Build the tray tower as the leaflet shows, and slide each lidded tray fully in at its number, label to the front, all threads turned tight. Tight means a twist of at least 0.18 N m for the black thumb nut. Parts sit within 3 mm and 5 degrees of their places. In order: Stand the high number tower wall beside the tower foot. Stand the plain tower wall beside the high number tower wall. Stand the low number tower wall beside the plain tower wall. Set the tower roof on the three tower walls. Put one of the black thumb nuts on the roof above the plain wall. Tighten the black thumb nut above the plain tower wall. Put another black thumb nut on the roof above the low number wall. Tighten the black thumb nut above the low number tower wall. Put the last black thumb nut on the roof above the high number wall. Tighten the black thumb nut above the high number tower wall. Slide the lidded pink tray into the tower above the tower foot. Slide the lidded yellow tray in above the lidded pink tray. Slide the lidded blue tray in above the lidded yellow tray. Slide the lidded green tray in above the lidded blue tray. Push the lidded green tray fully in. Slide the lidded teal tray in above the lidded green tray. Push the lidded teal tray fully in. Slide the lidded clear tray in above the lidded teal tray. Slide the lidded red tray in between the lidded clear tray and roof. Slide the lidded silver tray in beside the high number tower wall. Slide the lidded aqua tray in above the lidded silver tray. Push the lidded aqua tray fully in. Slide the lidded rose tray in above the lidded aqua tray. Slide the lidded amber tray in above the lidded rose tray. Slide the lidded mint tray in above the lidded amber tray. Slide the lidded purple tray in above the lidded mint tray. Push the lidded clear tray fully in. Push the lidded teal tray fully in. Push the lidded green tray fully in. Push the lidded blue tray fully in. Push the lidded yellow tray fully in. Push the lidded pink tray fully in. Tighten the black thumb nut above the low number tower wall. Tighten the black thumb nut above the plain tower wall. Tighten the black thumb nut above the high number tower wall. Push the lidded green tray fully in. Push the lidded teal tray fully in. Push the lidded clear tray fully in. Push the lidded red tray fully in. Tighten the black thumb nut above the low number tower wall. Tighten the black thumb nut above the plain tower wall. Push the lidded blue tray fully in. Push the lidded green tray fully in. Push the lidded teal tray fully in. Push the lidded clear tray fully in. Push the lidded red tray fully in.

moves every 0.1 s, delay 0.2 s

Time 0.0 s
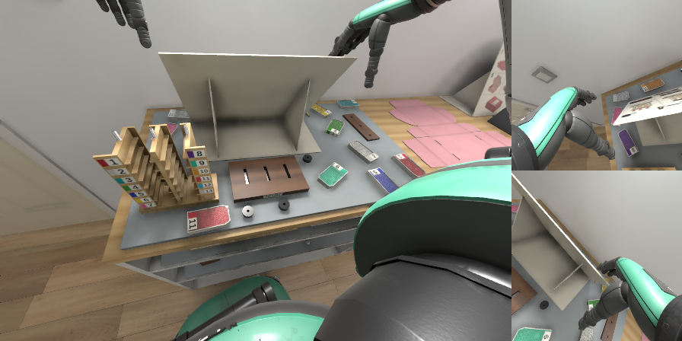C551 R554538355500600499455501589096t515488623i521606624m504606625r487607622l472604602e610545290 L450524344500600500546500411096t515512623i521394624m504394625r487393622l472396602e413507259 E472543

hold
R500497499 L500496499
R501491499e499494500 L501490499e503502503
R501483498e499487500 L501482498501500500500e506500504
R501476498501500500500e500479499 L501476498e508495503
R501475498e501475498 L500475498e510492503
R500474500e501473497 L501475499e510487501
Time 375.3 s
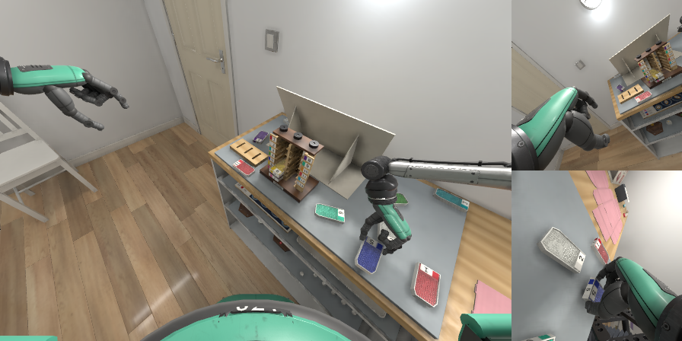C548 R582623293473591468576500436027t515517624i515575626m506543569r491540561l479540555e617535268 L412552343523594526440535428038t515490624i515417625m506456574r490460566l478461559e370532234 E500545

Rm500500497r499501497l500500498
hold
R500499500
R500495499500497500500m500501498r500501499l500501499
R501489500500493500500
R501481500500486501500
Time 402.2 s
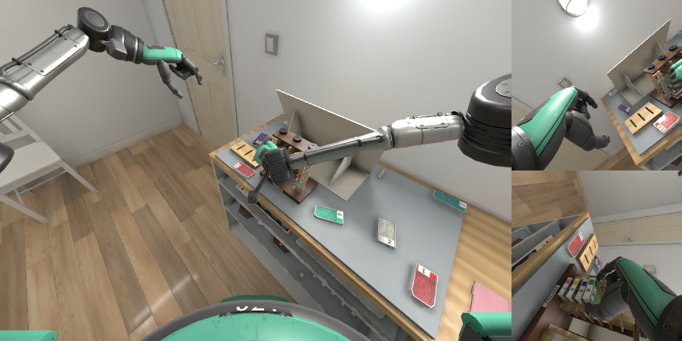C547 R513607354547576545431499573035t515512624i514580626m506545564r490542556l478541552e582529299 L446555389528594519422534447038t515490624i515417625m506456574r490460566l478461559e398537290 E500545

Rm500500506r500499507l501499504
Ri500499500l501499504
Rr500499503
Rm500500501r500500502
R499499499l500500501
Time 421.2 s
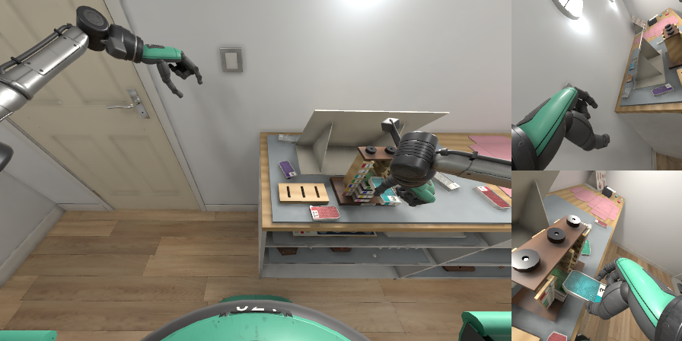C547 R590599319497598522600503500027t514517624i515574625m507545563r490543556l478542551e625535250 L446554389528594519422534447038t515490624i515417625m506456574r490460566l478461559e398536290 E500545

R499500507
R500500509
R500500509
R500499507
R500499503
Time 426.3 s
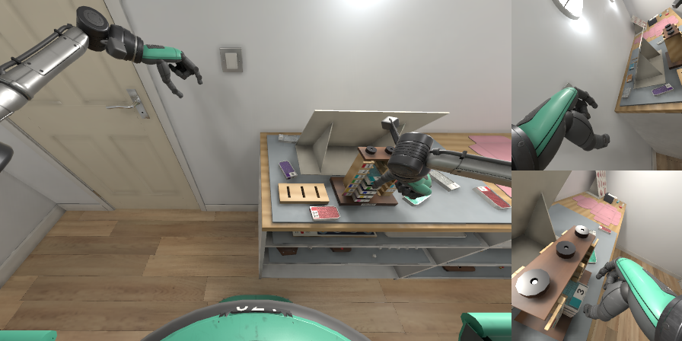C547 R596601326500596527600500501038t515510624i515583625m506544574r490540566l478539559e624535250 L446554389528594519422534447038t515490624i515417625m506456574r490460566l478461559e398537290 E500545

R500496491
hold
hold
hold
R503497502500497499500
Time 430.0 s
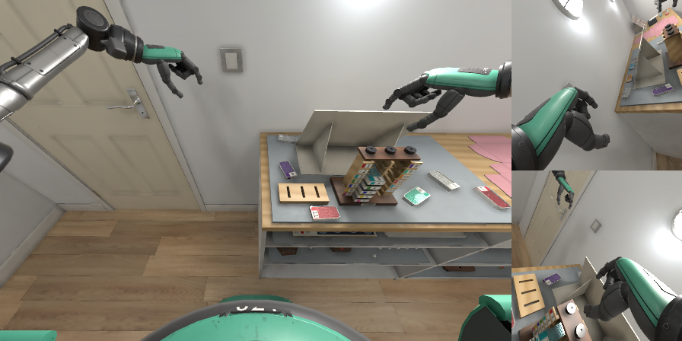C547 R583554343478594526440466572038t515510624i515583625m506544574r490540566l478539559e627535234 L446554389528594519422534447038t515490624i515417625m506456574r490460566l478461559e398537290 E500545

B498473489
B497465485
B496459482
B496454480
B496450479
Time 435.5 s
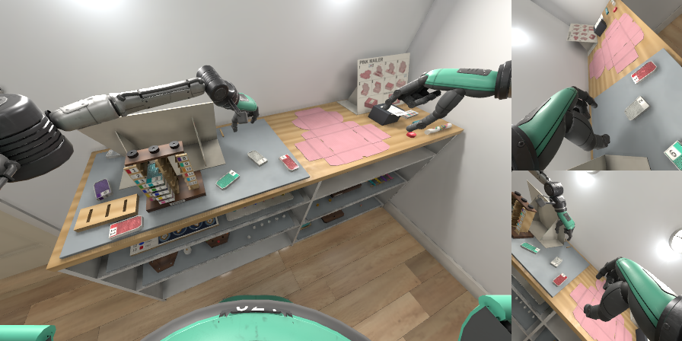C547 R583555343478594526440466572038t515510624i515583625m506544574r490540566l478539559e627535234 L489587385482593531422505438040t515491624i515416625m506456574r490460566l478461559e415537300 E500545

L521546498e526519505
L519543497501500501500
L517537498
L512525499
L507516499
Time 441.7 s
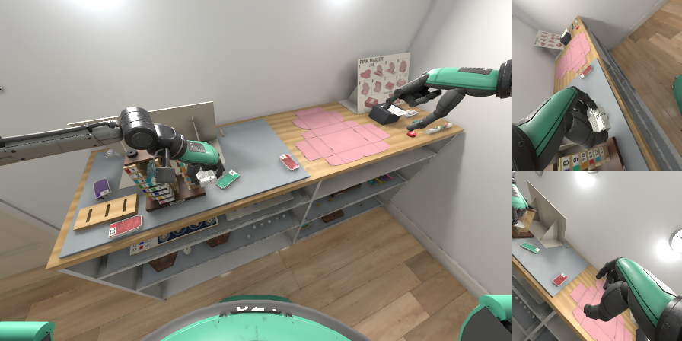C547 R583554343478594526440466572038t515510624i515583625m506544574r490540566l478539559e627535234 L463593330486599509412492452027t515483624i515425625m506455563r490457556l478458551e380534269 E500545

L481455491504502502500
L471465486506502502500t500480496
L463475482508502503500
L457488479509503503500
L454499478509503503500
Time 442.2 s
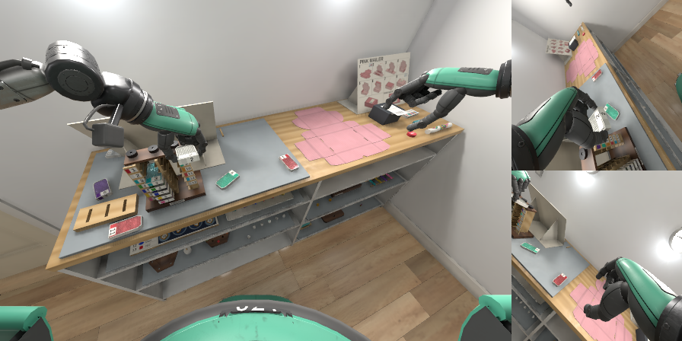C547 R583554343478594526440466572038t515510624i515583625m506544574r490540566l478539559e627535234 L455569327485598516412493454027t514483624i515425625m506455563r490457556l478458551e375529259 E500545

L457512479509503503500
L463523481509503503500
L473535486509503502500
L482543491509503502500e506507459
L489544496508502502500e505504474
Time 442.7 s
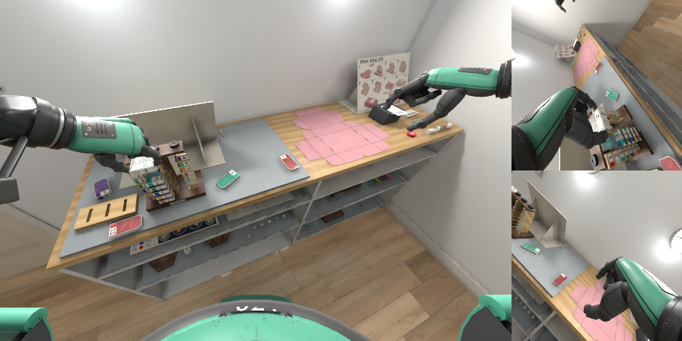C547 R584554343478594526440466572038t515510624i515583625m506544574r490540566l478539559e627535234 L433570317481592534409497458027t514483624i515425625m506455563r490457556l478458551e370535226 E500545

Re500500500 L495541499507502502500e503502486
L499530500506502501500
L500519499
L500509499501500500500
hold
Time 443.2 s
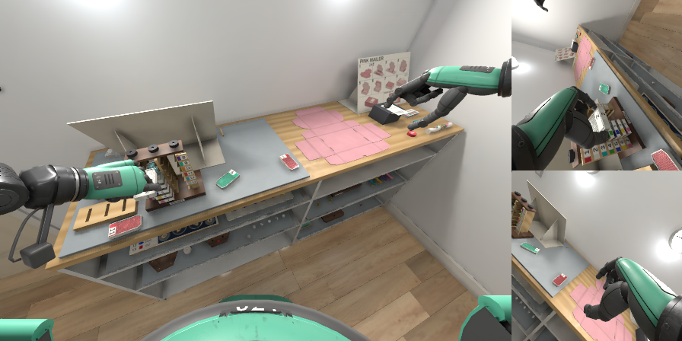C547 R584554343478594526440466572038t515510624i515583625m506544574r490540566l478539559e627535234 L427591314480586547408500462027t514483624i515425625m506455563r490457556l478458551e372537213 E500545

hold
hold
hold
L500499502
L500500505499500499500
L499500508499499498500
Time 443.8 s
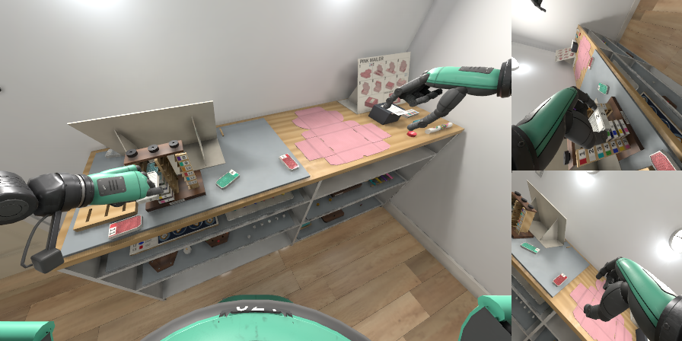C547 R583554343478594526440466572038t515510624i515583625m506544574r490540566l478539559e627535234 L427593314480585548408500462027t514483624i515425625m506455563r490457556l478458551e372537213 E500545

L497500510
L496500511
L496499510
L497499508
L498500505
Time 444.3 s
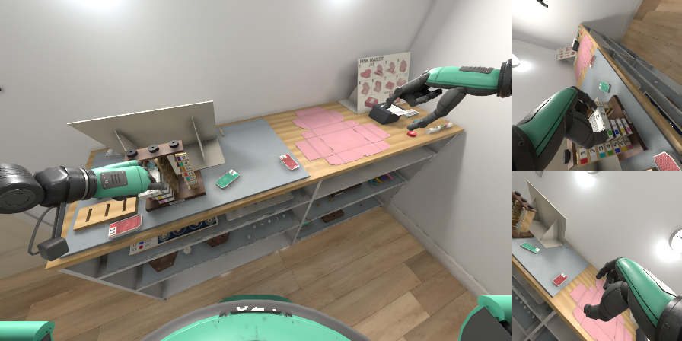C547 R583554343478594526440466572038t515510624i515583625m506544574r490540566l478539559e627535234 L426594319481586547408501461027t514483624i515425625m506455563r490457556l478458551e371536217 E500545

L499500502
hold
L500499500
hold
Lt502480496
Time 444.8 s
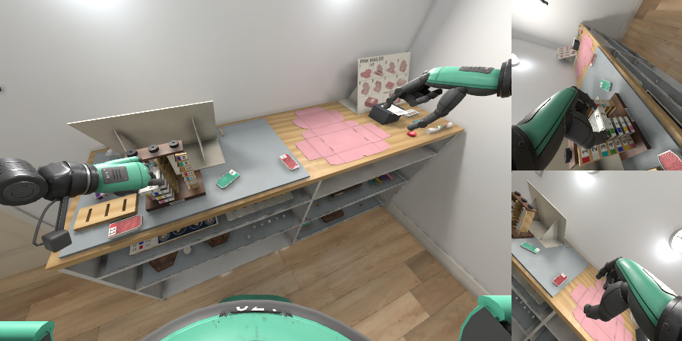C547 R583554343478594526440466572038t515510624i515583625m506544574r490540566l478539559e627535234 L425593321481586547408501461027t514483624i515425625m506455563r490457556l478458551e371536220 E500545

hold
hold
L501500498
L501500496
L502500494
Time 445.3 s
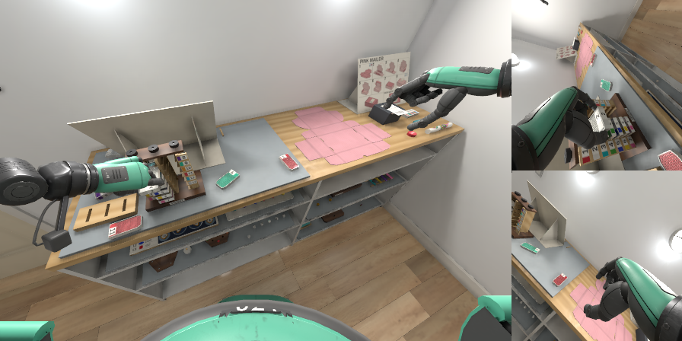C547 R583554343478594526440466572038t515510624i515583625m506544574r490540566l478539559e627535234 L425593321481586547408501461027t514483624i515425625m506455563r490457556l478458551e371536220 E500545

L503499493
L504499492
L504500491
L504500491
L503500493
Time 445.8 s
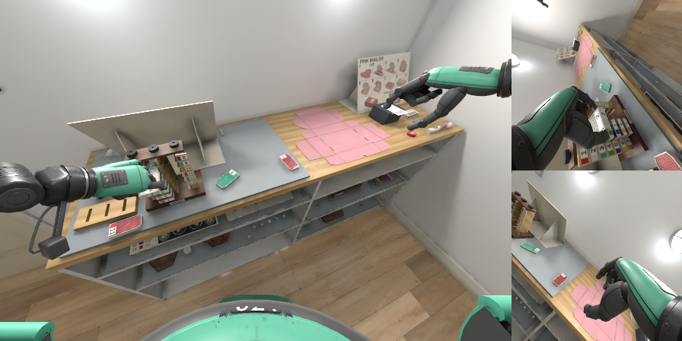C547 R583554343478594526440466572038t515510624i515583625m506544574r490540566l478539559e627535234 L426593318481586547408501461027t514483624i515425625m506455563r490457556l478458551e371536217 E500545

L501500496
hold
hold
L499499503
L498499505500499501500
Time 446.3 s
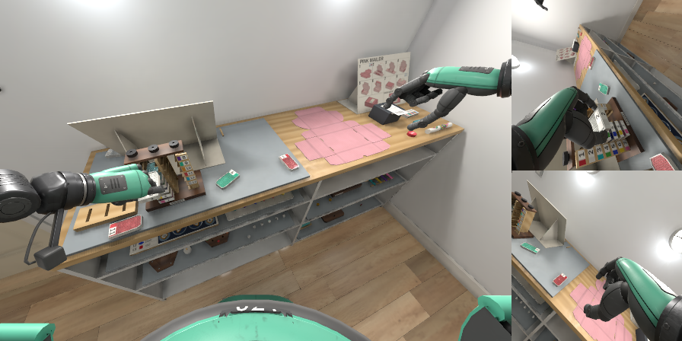C547 R583554343478594526440466572038t515510624i515583625m506544574r490540566l478539559e627535234 L428593315481586547408501461027t514483624i515425625m506455563r490457556l478458551e372536214 E500545

L497499507
L496499509
L496499510500500501500
L496500509
L497500507
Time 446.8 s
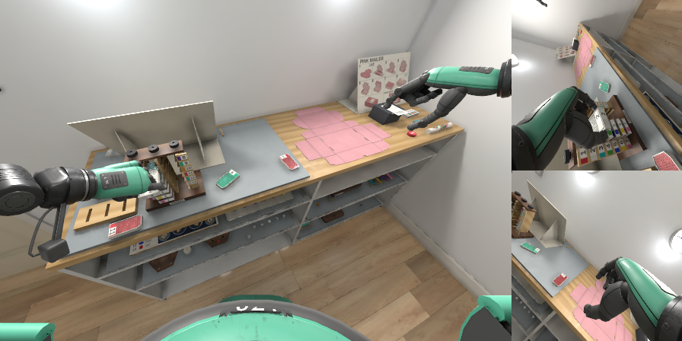C547 R583554343478594526440466572038t515510624i515583625m506544574r490540566l478539559e627535234 L426593318480586547408501460027t514483624i515425625m506455563r490457556l478458551e371536217 E500545

L497500505
L498499504
hold
hold
hold
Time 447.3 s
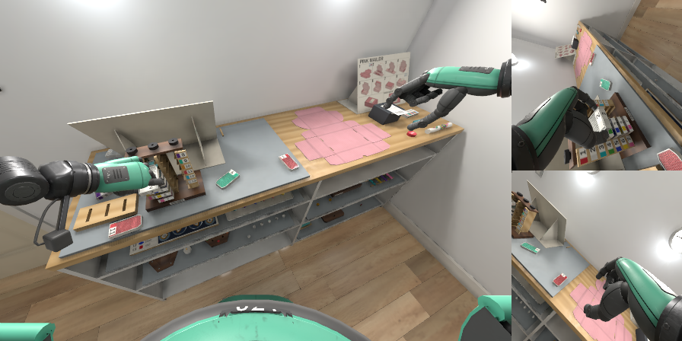C547 R583554343478594526440466572038t515510624i515583625m506544574r490540566l478539559e627535234 L425593321479586547408500460027t515483624i515425625m506455563r490457556l478458551e370536220 E500545

L499500500
L500500498
L500500496
L501500494
L503500492e501503493
L504500491e501503492
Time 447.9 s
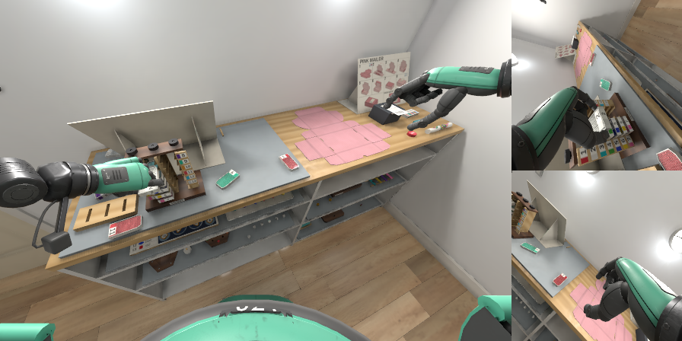C547 R583554343478594526440466572038t515510624i515583625m506544574r490540566l478539559e627534234 L425593320479586547408500460027t515483624i515426625m506455563r490457556l478458551e371536219 E500545

L504500491e501501492
L503500492e501500493
L502500495
L501500498
hold
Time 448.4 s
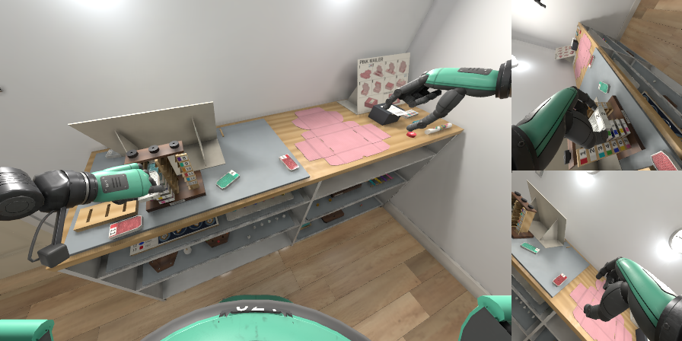C547 R583554343478594526440466572038t515510624i515583625m506544574r490540566l478539559e627535234 L427594316479586547408500460027t515483624i515426625m506455563r490457556l478458551e372537215 E500545

hold
L499500502499500499500t500480496i503521495
L498501504499501499500
L497502506499501499500
L497502508499501499500
L496501509
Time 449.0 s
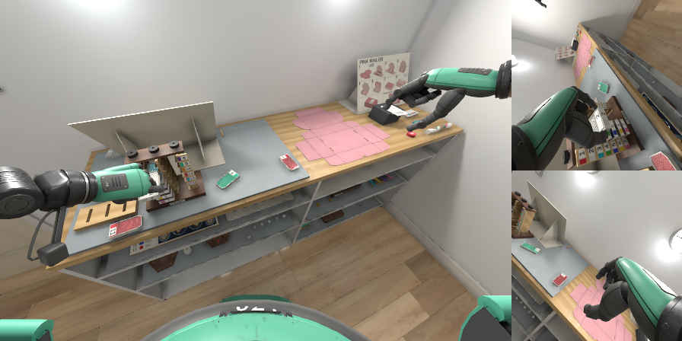C547 R583554343478594526440466572038t515510624i515583625m506544574r490540566l478539559e627535234 L427594316480586546408500460027t514483624i515425625m506455563r490457556l478458551e371537216 E500545

L496500509
L497499507
L498499505
hold
hold
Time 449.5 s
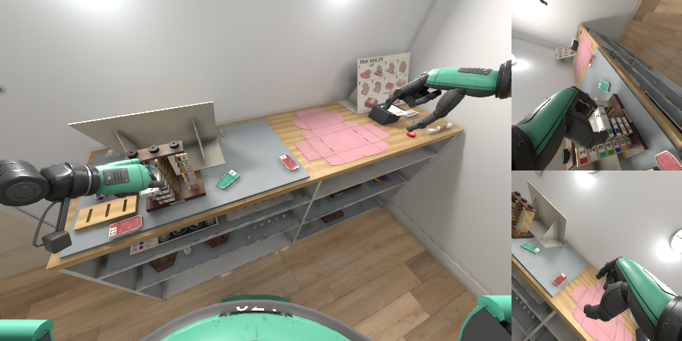C547 R583554343478594526440466572038t515510624i515583625m506544574r490540566l478539559e627535234 L425595321481587546408501461027t514483624i516425625m506455563r490457556l478458551e371537220 E500545

hold
L499500504
L497500508
L495499513
L493499516
L493499518
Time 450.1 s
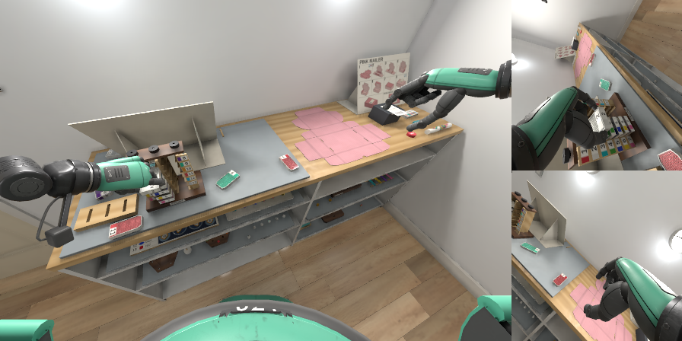C547 R583554343478594526440466572038t515510624i515583625m506544574r490540566l478539559e627535234 L424595324481587546408501461027t514483624i516425625m506455563r490457556l478458551e370537223 E500545

L493500517t502480496
L495500513
L496500508t502485498i502516497
L498499504500500500500t500495499i500505499
Lt500501500i500499500
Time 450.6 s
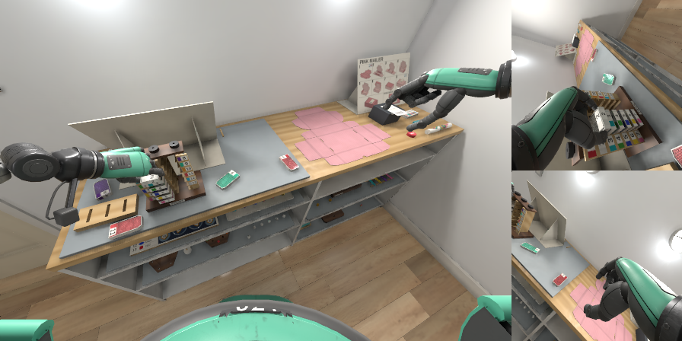C547 R583554343478594526440466572038t515510624i515583625m506544574r490540566l478539559e627535234 L421595331481587545408501461027t514483624i516425625m506455563r490457556l478458551e370536229 E500545

Li500499500
L500500499t500501500i500498500
Lt500502500i500498500
Lt500505500i500494500m500500502r500501501l500501501
Lt501506500i500494500m500501506r500501502
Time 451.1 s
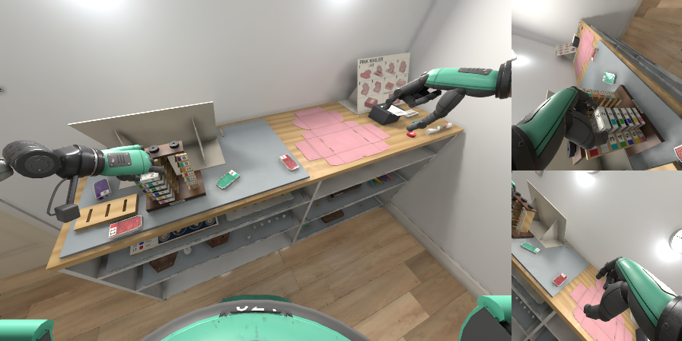C547 R583554343478594526440466572038t515510624i515583625m506544574r490540566l478539559e627535234 L420594332482587545408501461031t514485624i516423626m506455563r490457556l478458551e370536230 E500545

Lt501504500m500502507r500502506l500501504
Lm500501507r500501504
Lm500500506r500503504l501501506
Lr500502503
Lr500501503l501501504
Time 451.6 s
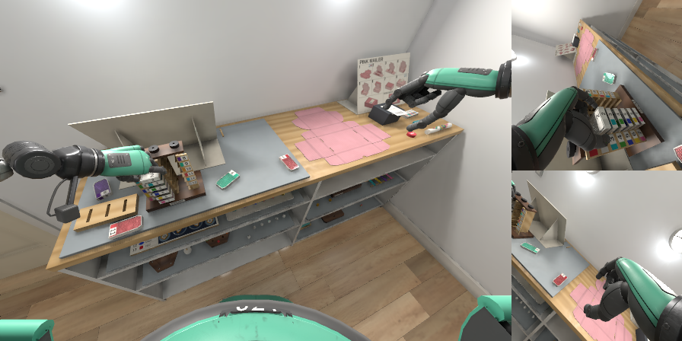C547 R583554343478594526440466572038t515510624i515583625m506544574r490540566l478539559e627535234 L420595332481587545408501461038t515490624i516417626m506457570r490459560l478460554e370536230 E500545

Lt500499500m500500501r500500502
hold
L502500496r500499501
L504500490r500499501
L507500486r500499501
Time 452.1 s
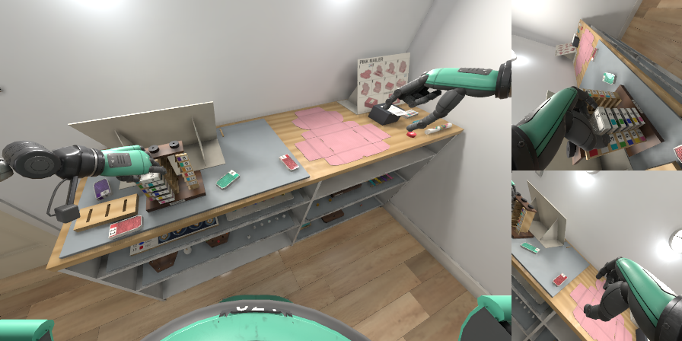C547 R583554343478594526440466572038t515510624i515583625m506544574r490540566l478539559e627535234 L420595332481587545408501461038t515490624i515417626m506457574r490461564l479461559e370536230 E500545

L510501485r500500501
L514504492500501500500r500500501
L515506501
L510504508499501500500
L504500511
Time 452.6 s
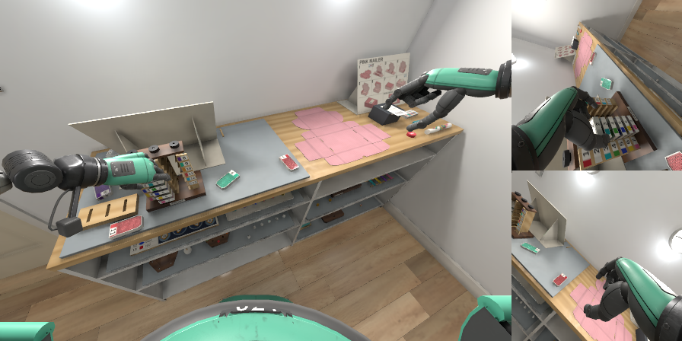C547 R583554343478594526440466572038t515510624i515583625m506544574r490540566l478539559e627535234 L426596327482587546408501462038t515490624i516417626m506457574r490460566l479461559e370536227 E500545

L500498511
L498498509
L498498505
Lt499500500
L500500500
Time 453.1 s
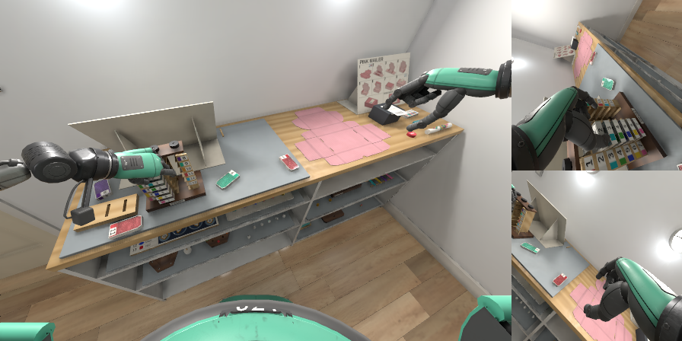C547 R583554343478594526440466572038t515510624i515583625m506544574r490540566l478539559e627535234 L427596332482587545407500462038t516490624i516417626m506457574r490460566l479461559e370536233 E500545

L500500498t498500500
L501500495
L503500493t498500500
L506497487
L507493482
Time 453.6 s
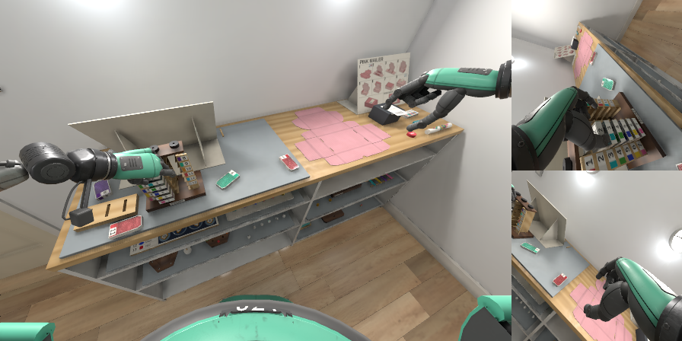C547 R583554343478594526440466572038t515510624i515583625m506544574r490540566l478539559e627535234 L427596330482587545407500462038t515490624i516417626m506457574r490460566l479461559e370536233 E500545

L507491482
L505493486t501500500
L503496493e502503493
hold
hold
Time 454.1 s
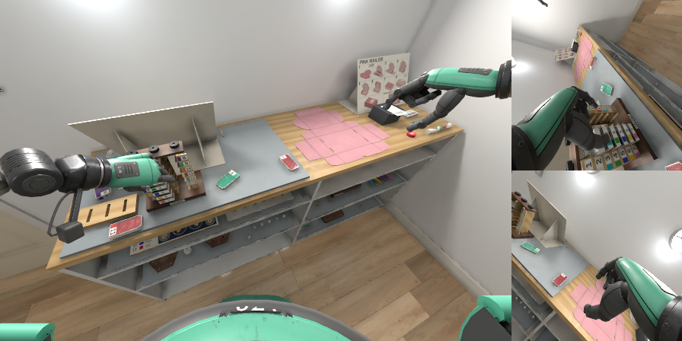C547 R583554343478594526440466572038t515510624i515583625m506544574r490540566l478539559e627535234 L431593323482587545407500462038t515490624i516417626m506457574r490460566l479461559e370536226 E500545

hold
L498494502499499499500
L495488506498497496500
L489479513496494492500
L485471518494491488500
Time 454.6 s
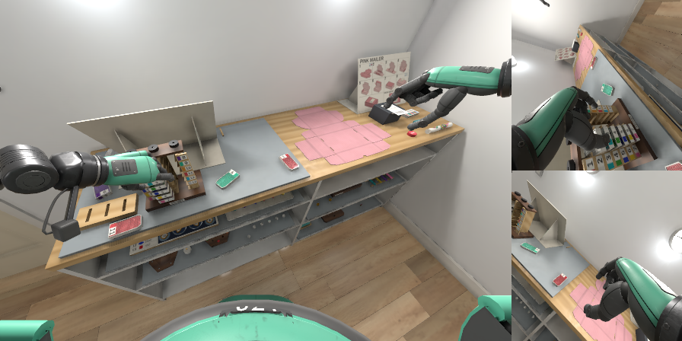C547 R583554343478594526440466572038t515510624i515583625m506544574r490540566l478539559e627535234 L430590323483588544408501461038t515490624i516417626m506457574r490460566l479461559e370536226 E500545

L481462522492489485500
L479457524492488482500
L479456525493488481500
L479457525494487482500
L480461523495488483500
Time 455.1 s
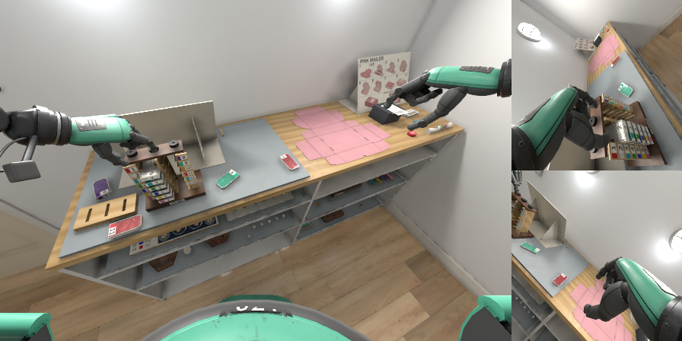C548 R583554343478594526440466572038t515510624i515583625m506544574r490540566l478539559e627534234 L422572333501595531419519444038t515490624i516417626m506457574r490460566l479461559e370535229 E500545

L483466519497490485500
L488476513498493489500
L493485508499495493500
L497493504
hold
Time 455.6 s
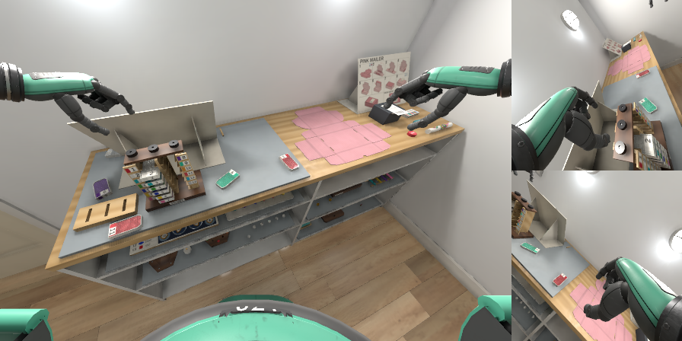C548 R583554343478594526440466572038t515510624i515583625m506544574r490540566l478539559e627534234 L414555343521594526438534429038t515490624i516417626m506457574r490460566l479461559e370534235 E500545

hold
hold
L499500500 B501502504
B504508516
B509517532
B512526547
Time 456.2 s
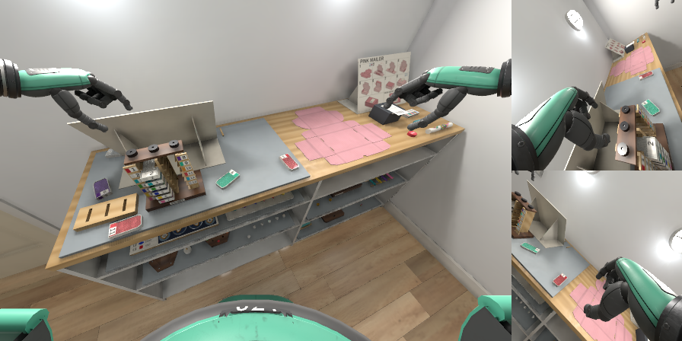C547 R583554343478594526440466572038t515510624i515583625m506544574r490540566l478539559e627535234 L413553344522594527439535429038t515490624i516417626m506457574r490460566l479461559e369534236 E500545

B515532559
B516536566
B517537568
B516536565
B514531558
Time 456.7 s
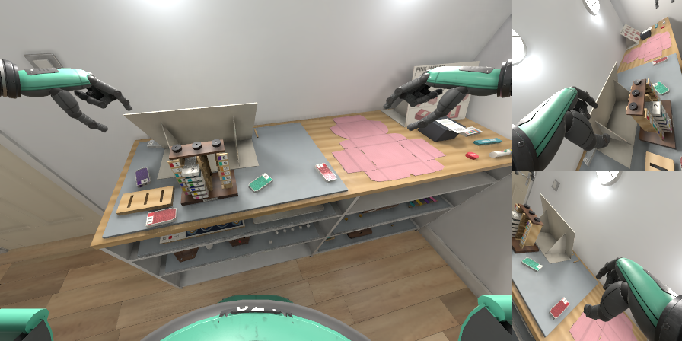C548 R583554343478594526440466572038t515510624i515583625m506544574r490540566l478539559e625534238 L413554344522594526439534428038t515490624i516417626m506457574r490460566l479461559e368533233 E500545

B511525547
B508517533
B504508516
hold
hold
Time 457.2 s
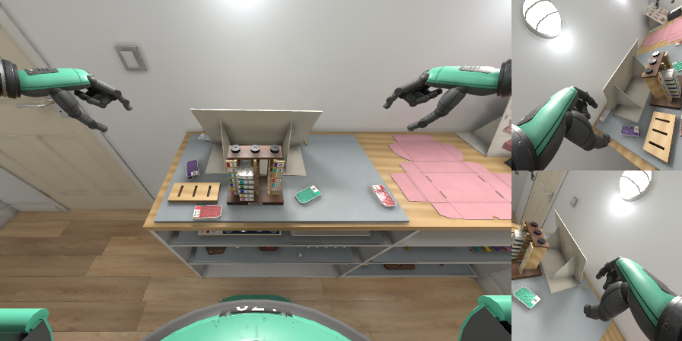C548 R584554343479594526440466572038t515510624i515583625m506544574r490540566l478539559e628534234 L413554344523594527439535428038t515490624i516417626m506457574r490460566l479461559e371533235 E500545

hold
hold
hold
hold
hold
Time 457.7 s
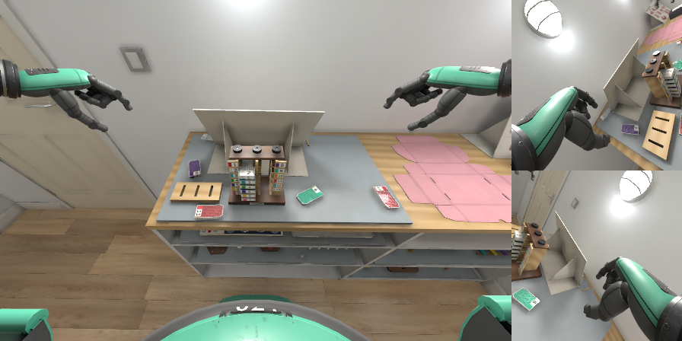C547 R583554343478594526440466572038t515510624i515583625m506544574r490540566l478539559e626535234 L413553344522594527439535429038t515490624i516417626m506457574r490460566l479461559e369534236 E500545

hold
R504502499500503500500
R505505500500506499500
R509509501499512498500
R514513501498517497500t500499500
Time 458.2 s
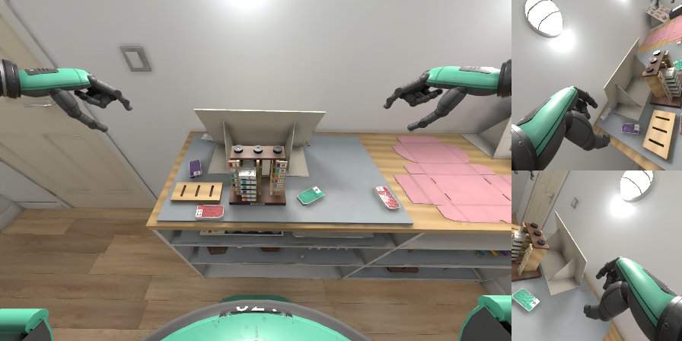C547 R584554343479594527441466573038t515510624i515583625m506544574r490540566l478539559e627535234 L413554344522594527439535429038t515490624i516417626m506457574r490460566l479461559e369534236 E500545

R517517500497521497500
R520518501497524497500i500501500
R520519501497525496500
R520519502497525496500
R519520502496525497500
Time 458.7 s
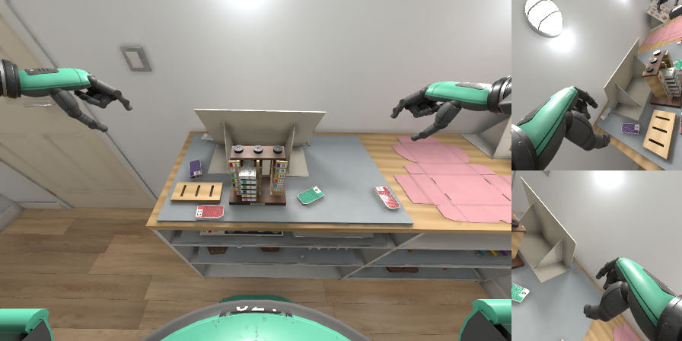C547 R592562344492596528466471590039t515510624i515583625m506544574r490540566l478539559e627536228 L413554344522594527439535429038t515490624i516417626m506457574r490460566l479461559e370533236 E500545

R518521502496525498500
R516523503496525498500
R515524503496526497500
R513525502495526498500
R511526502495525499500t500499500i500501500
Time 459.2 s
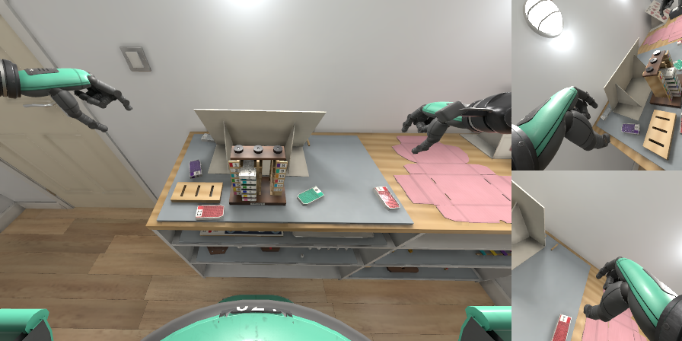C547 R603573345509597521509478597039t515510624i515584625m506544574r490540566l478539559e627536230 L413554344522594527439535429038t515490624i516417626m506457574r490460566l479461559e370533236 E500545

R510527503495525499500
R509528503495525499500
R508528502495525500500
R507528502495525501500e493498533
R507528502495525501500e491496533
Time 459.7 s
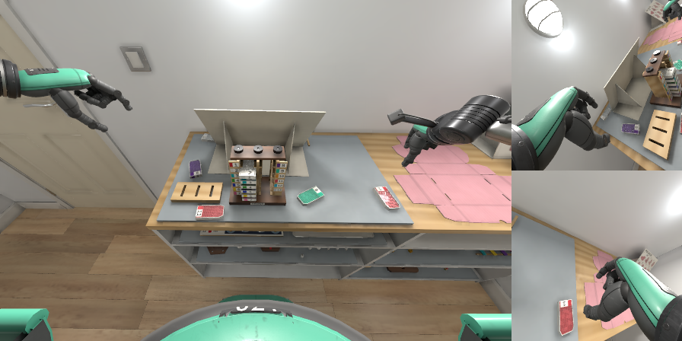C547 R609587345518598506552485584040t515509624i515585625m506544574r490540566l478539559e626535244 L413554344522594527439535429038t515490624i516417626m506457574r490460566l479461559e370533236 E500545

R506527502496525501500
R506528501496525501500
R506528501496525502500
R507528502496525503500
R507528502496524503500
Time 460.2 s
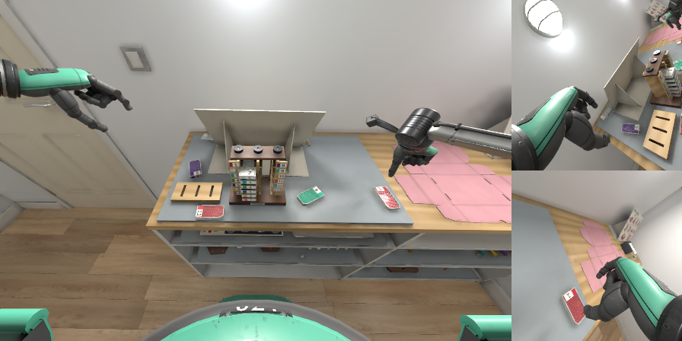C548 R613602345515598491585492552040t515509624i515585625m506544574r490540566l478539559e621534261 L413554344522594527439535428038t515490624i516417626m506457574r490460566l479461559e370533235 E500545

R507526501497522503500
R506521501497519503500
R504515500498514502500
R502509500499509501500
R501504500
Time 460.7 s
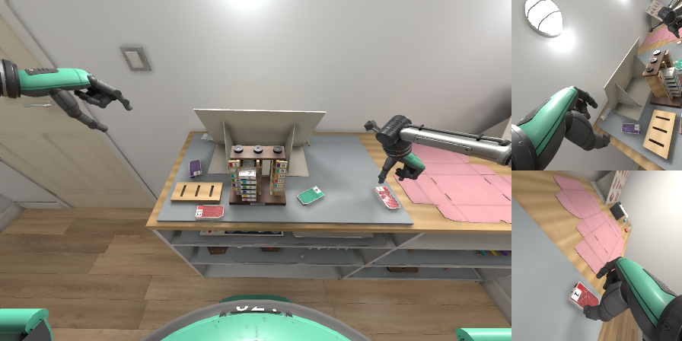C548 R616617346503598480599499513040t515509624i515585625m506544574r490540566l478539559e613540274 L413554344522594527439535428038t515490624i516417626m506457574r490460566l479461559e370533235 E500545

hold
hold
R499503500
R499508501500498500500
R498514501500497500500e497502504
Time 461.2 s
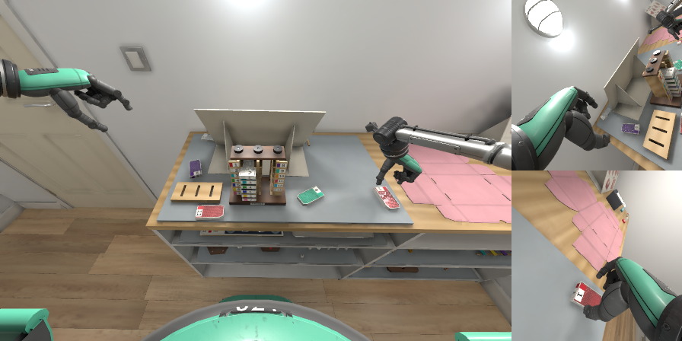C547 R617620346501598479600500505040t515509624i515585625m506544574r490540566l478539559e611541277 L413554344522594527439535429038t515490624i516417626m506457574r490460566l479461559e370533236 E500545

R498517501
R498517501500499500500
R499516499500499500500t500503500i500497500
R500511498t500505500i500495500
R500507499
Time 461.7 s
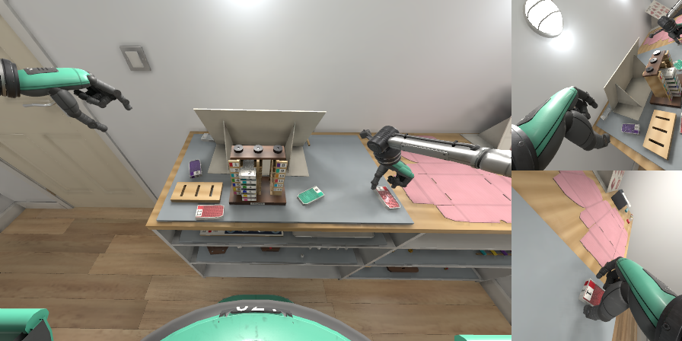C548 R616627346501598479600500508040t515509624i515585625m506544574r490540566l478539559e609543278 L413553344522594527439535429038t515490624i516417626m506457574r490460566l479461559e370533235 E500545

R500503500t500504500i500495500
Rt500503500i500495500
Rt500503500i500495500
Rt500504500i500495500
Rt500499500i500499500
